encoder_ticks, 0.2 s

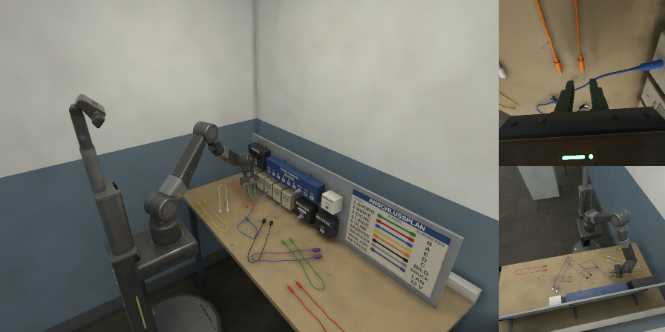R joints -20 59 70 -21 64 134, 633 67 70, -8 -36 -93, 98 -22 0, 24. Torso joints 545. Base. Camera -244 -1195 1053, 50 74 -45, 82 -57 -3
1822,2720,2850,1814,2775,3572,24,545,0,0,2048

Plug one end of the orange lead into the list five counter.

1823,2730,2849,1812,2765,3574,24,545,0,0,2048
